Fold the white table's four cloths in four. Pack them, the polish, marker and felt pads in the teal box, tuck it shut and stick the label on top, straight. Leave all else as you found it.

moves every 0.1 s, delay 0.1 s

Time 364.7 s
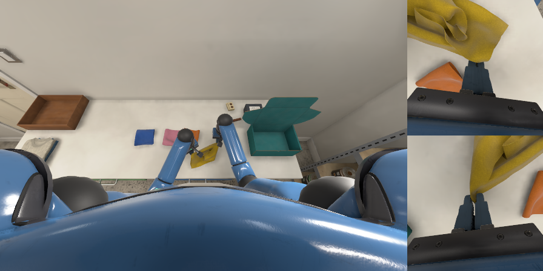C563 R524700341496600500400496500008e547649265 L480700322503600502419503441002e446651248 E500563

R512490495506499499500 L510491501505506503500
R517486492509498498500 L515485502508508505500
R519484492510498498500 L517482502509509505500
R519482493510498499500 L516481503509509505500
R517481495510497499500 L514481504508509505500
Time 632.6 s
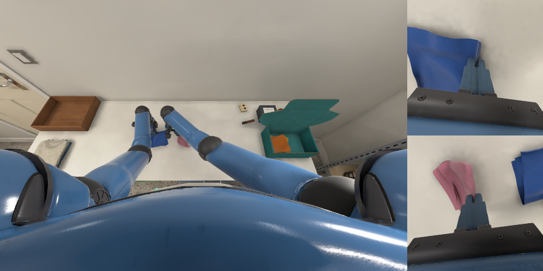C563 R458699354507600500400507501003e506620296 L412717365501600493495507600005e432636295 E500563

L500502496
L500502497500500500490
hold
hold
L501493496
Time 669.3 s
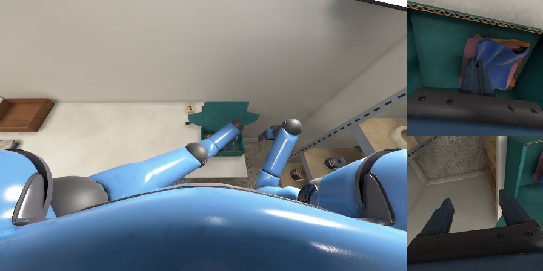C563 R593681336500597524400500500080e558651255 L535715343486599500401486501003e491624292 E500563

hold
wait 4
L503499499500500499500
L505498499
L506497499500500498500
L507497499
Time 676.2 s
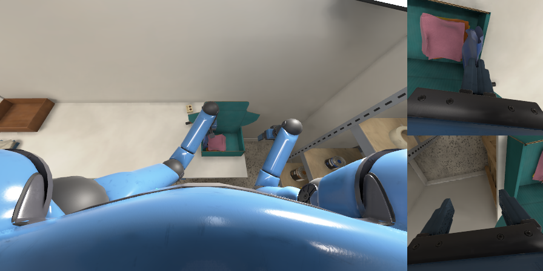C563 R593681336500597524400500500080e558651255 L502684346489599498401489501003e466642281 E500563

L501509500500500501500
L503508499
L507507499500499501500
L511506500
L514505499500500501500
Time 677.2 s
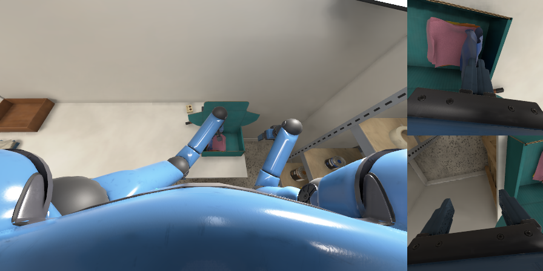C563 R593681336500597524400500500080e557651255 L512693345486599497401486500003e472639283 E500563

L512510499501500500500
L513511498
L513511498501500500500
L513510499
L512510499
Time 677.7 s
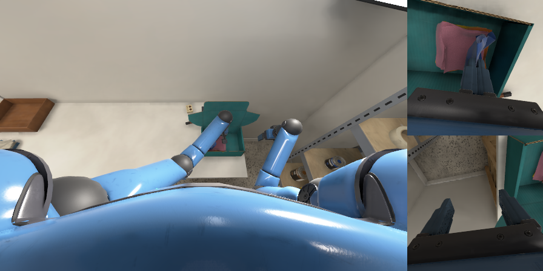C563 R593681336500597524400500500080e558651255 L519699344486599498401486500003e476637284 E500563

L512511499
L512510499501500500500
L512510498
L512510498
L512510499501500499500
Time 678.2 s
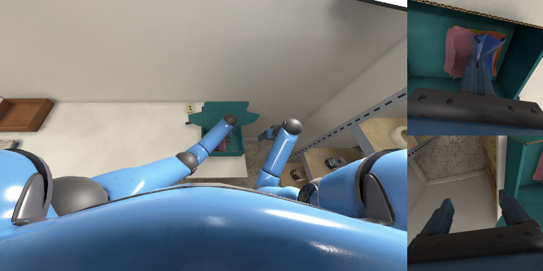C563 R593681336500597524400500500080e558651255 L526705344485599499401485500003e481634286 E500563

L512510499
L511509499501500500500
L510508498
L509507498
L508506498500500499500
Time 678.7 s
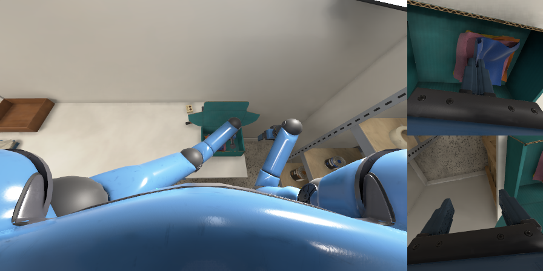C563 R593681336500597524400500500080e558651255 L532710343486599500401486500003e487629288 E500563

L508505499
L508506499500500499500
L507505499
L506504499500500499500
hold
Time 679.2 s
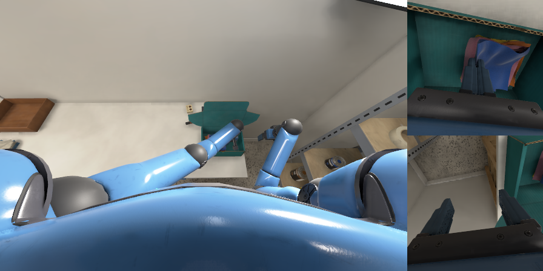C563 R593681336500597524400500500080e558651255 L536714342487599500401487500003e491625291 E500563

hold
hold
hold
L498494500500500499500
L495488501
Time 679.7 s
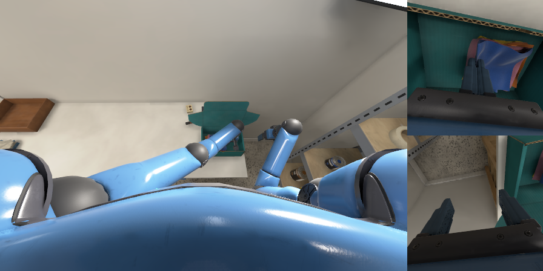C563 R593681336500597524400500500080e558651255 L537714342488599500401488500003e492624291 E500563

L493485501500500499500
L493483501500500499500
L492483500500500499500
L492482501500500498500
L492481501501500498500
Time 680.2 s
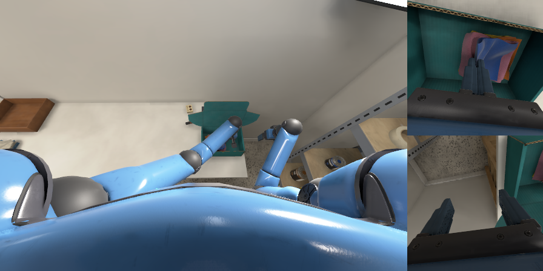C563 R593681336500597524400500500080e558651255 L533704343491600500400491501003e483632286 E500563

L491480501
L490479501501500499500
L491478501502500498500
L490478501502500498500
L489477501502500499500
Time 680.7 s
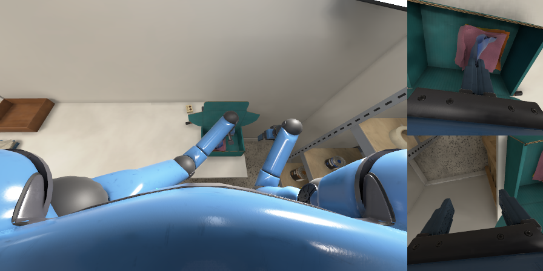C563 R593681336500597524400500500080e558651255 L528694343495600503400495501003e478636283 E500563

L490477501501500499500
L491476501502500499500
L491476500504500499500
L490476500505500499500
L490476499506500499500
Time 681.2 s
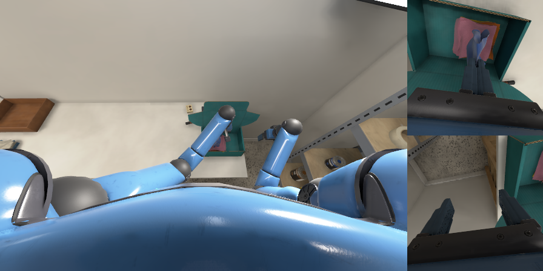C563 R593681336500597524400500500080e558651255 L523680344497600509400497501003e474639280 E500563

L491476498506500499500
L492476497506500499500
L492475496506499499500
L493475496506499499500
L493477496506500500500
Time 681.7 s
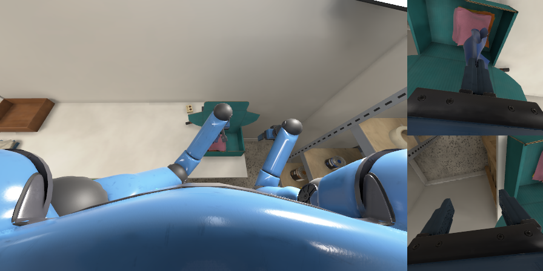C563 R593681336500597524400500500080e558651255 L518667343500598520400500500003e471642276 E500563

L495486497
L499495499501500500500
hold
hold
L500500500
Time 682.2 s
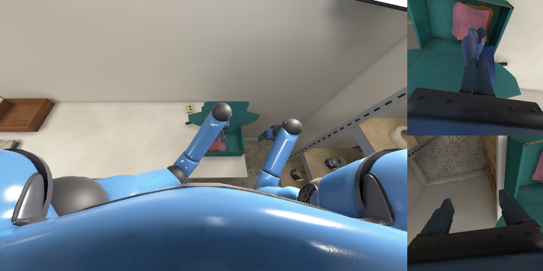C563 R593681336500597524400500500080e558651255 L517662342500597524400500500003e470643275 E500563

hold
hold
hold
hold
hold
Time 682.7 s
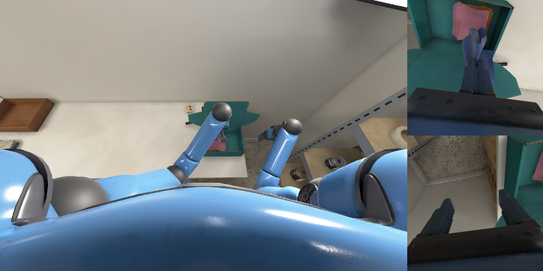C563 R593681336500597524400500500080e558651255 L517662342500597524400500500003e470643275 E500563

hold
hold
hold
hold
hold
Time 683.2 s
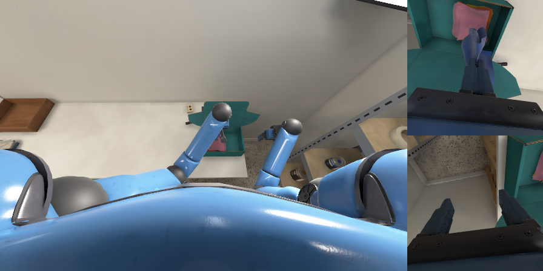C563 R593681336500597524400500500080e558651255 L517662342500597524400500500003e470643275 E500563

hold
hold
hold
hold
hold
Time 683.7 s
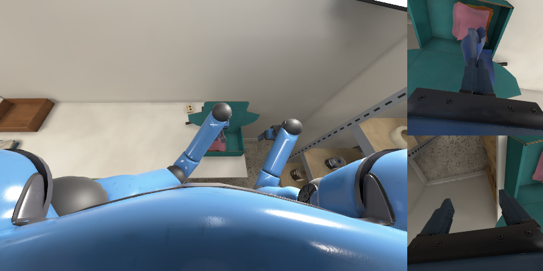C563 R593681336500597524400500500080e558651255 L517662342500597524400500500003e470643275 E500563

hold
hold
hold
hold
hold
L489500499501500499500
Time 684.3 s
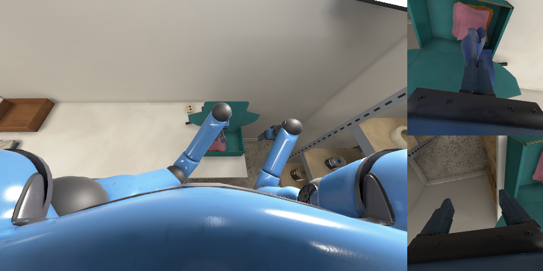C563 R593681336500597524400500500080e558651255 L517662342500597524400500500003e470643275 E500563

L479499497502500499500
L475500497502500499500
L475500498502500499500
L476500499502499499500
L478500499502499499500
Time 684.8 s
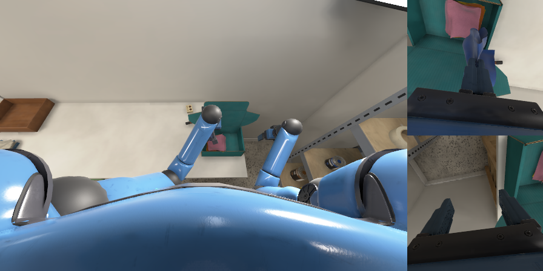C563 R593681336500597524400500500080e558651255 L507662341502596527400502501003e464646270 E500563

L480500500503500499500
L480500500
L479503500500500501500
L478506501497500501500
L478510502496500501500
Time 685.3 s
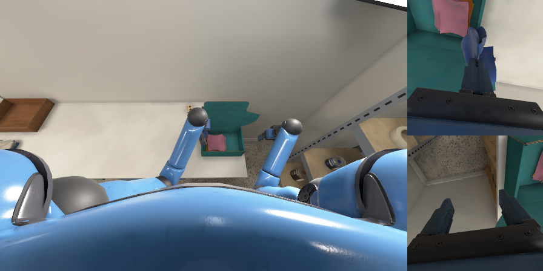C563 R593681336500597524400500500080e557651255 L495662341503595530400503501003e457648266 E500563

L479512504496499502500
L484514504496500502500
L489515504496500502500
L495514503496500502500
L499513502495500501500
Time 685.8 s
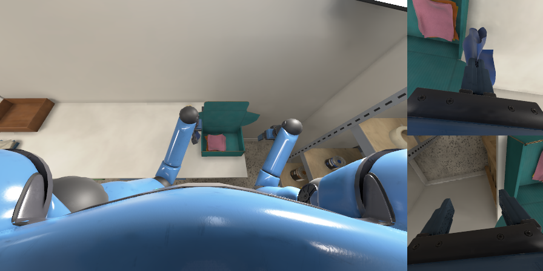C563 R593681336500597524400500500080e558651255 L485669343500597522400500501003e454649265 E500563

L500514502494500501500
L500515502494499501500
L501515502494499501500
L501515502494500501500
L502516502494500501500
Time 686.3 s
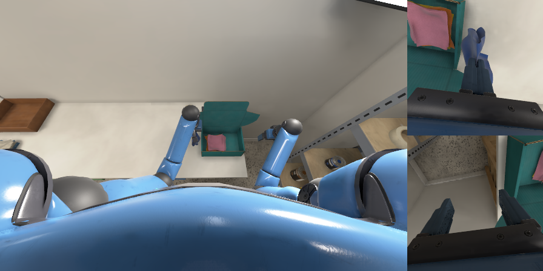C563 R593681336500597524400500500080e558651255 L485678344498599512400498500003e455648269 E500563

L502516502494500501500
L502509501
hold
hold
hold
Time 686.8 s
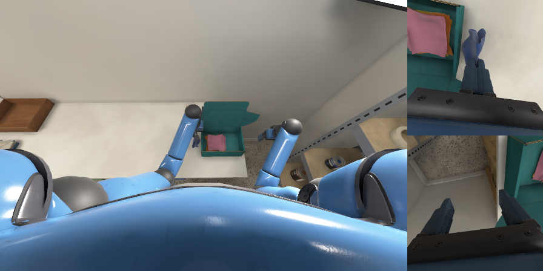C563 R593681336500597524400500500080e558651255 L486684345496600504400496501003e456647272 E500563

hold
L500500500
hold
hold
hold
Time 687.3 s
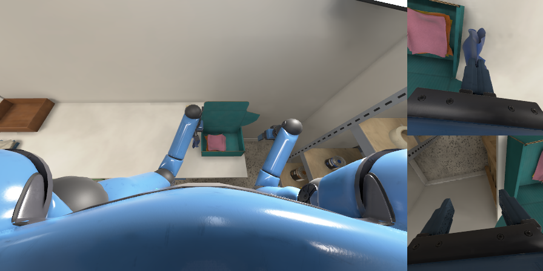C563 R593681336500597524400500500080e558651255 L486684345496600504400496501003e456647272 E500563

hold
hold
hold
hold
L506501500499500501500
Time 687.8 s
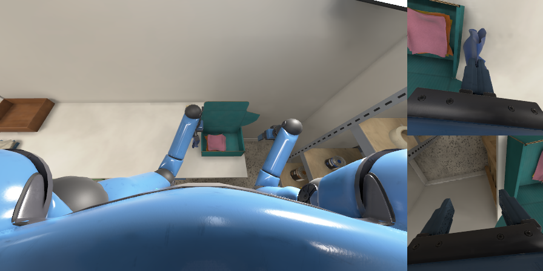C563 R593681336500597524400500500080e558651255 L486684345496600504400496501003e456647272 E500563

L513502499
L516502498499500501500
L516502498499500502500
L515502499499499502500
L514504498499500501500
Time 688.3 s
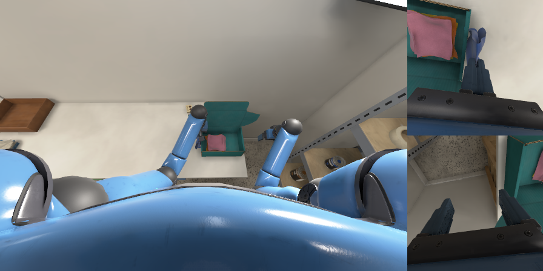C563 R593681336500597524400500500080e558651255 L492685344494600502400494501003e460646274 E500563

L514504498499500501500
L515504499499500502500
L515505499
L515506499500500502500
L515507499500500502500
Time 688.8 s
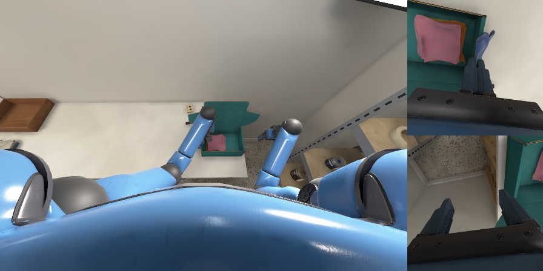C563 R593681336500597524400500500080e558651255 L500687343491600500400491501003e464644277 E500563

L514508498500500502500
L514508498500500502500
L514508499500500502500
L513509499500500502500
L513509499500500502500
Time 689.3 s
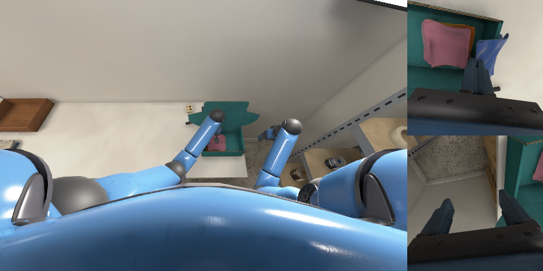C563 R593681336500597524400500500080e558651255 L508692343486599500401486501003e469642279 E500563

L512508500
L511508499500500501500
L511508499
L511507500500499501500
L510508499
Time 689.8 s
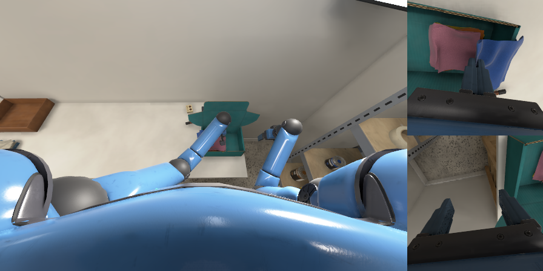C563 R593681336500597524400500500080e558651255 L515697342483599500401483501003e473639281 E500563

L510507500
L509507500500500501500
L509508500
L508508500
L507507500500500501500
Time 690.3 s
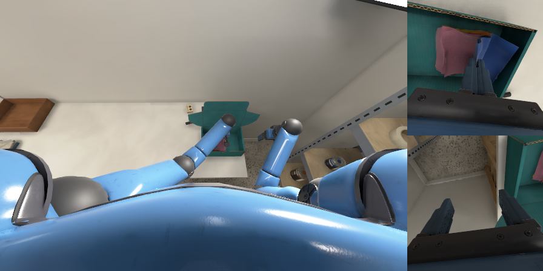C563 R593681336500597524400500500080e558651255 L520701342481598500402481500003e478637283 E500563

L504504499
hold
hold
hold
hold
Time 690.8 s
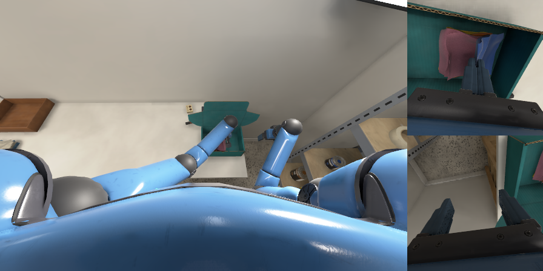C563 R593681336500597524400500500080e557651255 L522703342481598500402481500003e480635284 E500563

hold
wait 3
L506504500501500499500
L512508500
L514509500500500498500
L514509500
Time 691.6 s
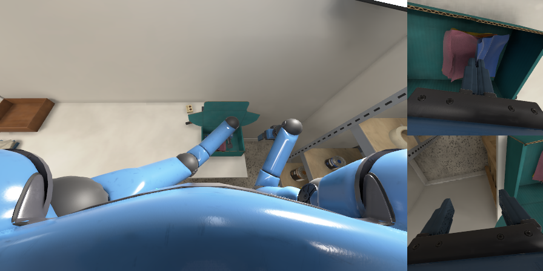C563 R593681336500597524400500500080e558651255 L526706342482598500402482500003e482634285 E500563

L512509500500500498500
L512508500
L511508500500500498500
L510507500500500498500
L510508500500500498500
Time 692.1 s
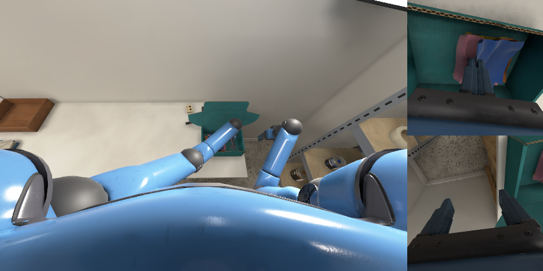C563 R593681336500597524400500500080e558651255 L532711342485599500401485500003e486630288 E500563

L510507500
L509507500500500499500
L508506500500500498500
L504504500
L501501500
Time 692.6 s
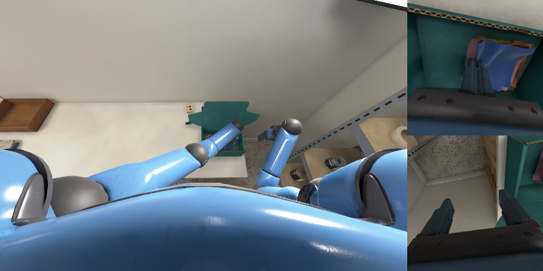C563 R593681336500597524400500500080e557651255 L537715342488599500401488501003e491624291 E500563

hold
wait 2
L500500500500500500510
L500500500500500500505
L501500500500500500509
hold
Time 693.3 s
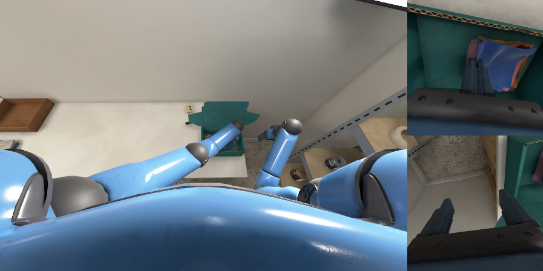C563 R593681336500597524400500500080e558651255 L537715342488599500401488501003e492624291 E500563

hold
hold
L500500500500500500506
L501500500
L503499500500500499503
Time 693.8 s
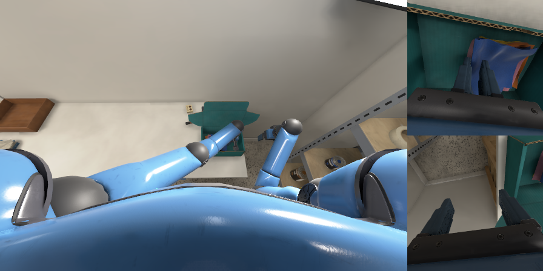C563 R593681336500597524400500500080e558651255 L537715342488599500401488501018e492623292 E500563

L505498500500500498500
L507497500500500497503
L508496500501500497500
L507494499500500497500
L504492499500500497500
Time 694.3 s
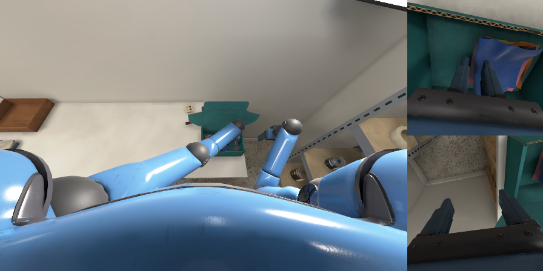C563 R593681336500597524400500500080e558651255 L540714342492600500400492501024e492623291 E500563

L502490500500500497500
L501488500500500498500
L499485500500500498504
L496482501501500498500
L492479500502500498506
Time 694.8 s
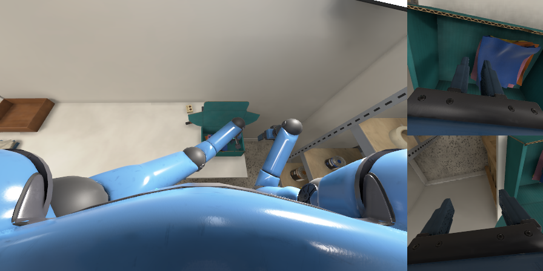C563 R593681336500597524400500500080e558651255 L542708342497600500400497501024e488628288 E500563

L487476500503500499500
L482473500502500499503
L479470500502500499500
L482476500502500499500
L491489500
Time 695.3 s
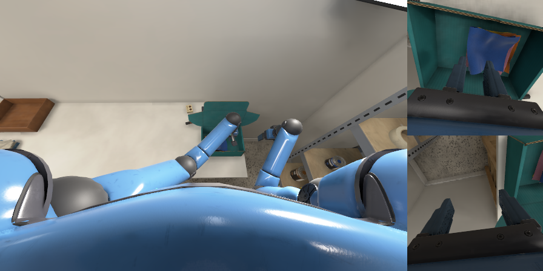C563 R593681336500597524400500500080e558651255 L534694342500600505400500501032e479637282 E500563

hold
hold
hold
hold
R499502501501500500500 L483499501502503500500
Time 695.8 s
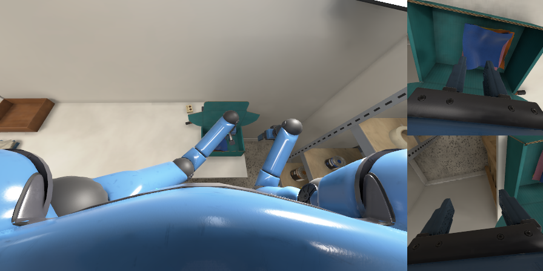C563 R593681336500597524400500500080e557651255 L531691342500600506400500501032e477638281 E500563

R499504502502500500500 L465498501503506500500
R499504503503500500500 L459498501504506499500
R499504503503500500500 L460499502504506499500
R499505503503500500500 L462500502504507500500
R500506503503500500500 L464499503504507500500
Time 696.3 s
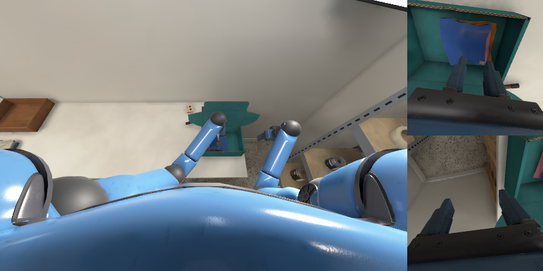C563 R593683337500596528400500500080e557651254 L516690343502599511400501510032e466644274 E500563

R500506503503500500500 L464499503504507500500
R500506503503501500500 L464500503504507500500
R499505503503501500500 L465500503504506500500
R499505503503500500500 L465500503504507500500
R499506503503500500500 L465500504504510499500
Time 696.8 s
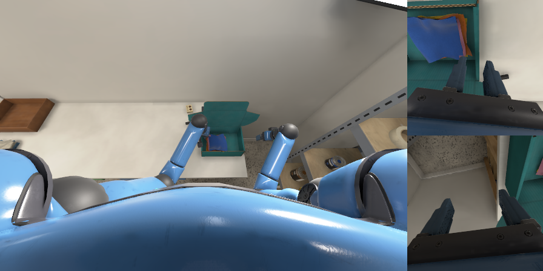C563 R592687339500594533400500501080e556651251 L495690345505598518403501523032e455648266 E500563

R499506503503500500500 L465501505503512499503
R499506503503500500500 L463503505502513499500
R499506503503500500500 L463505507502513499500
R499506503503500500500 L463506508503513499500
R498506503503500500500 L464507509503514499500
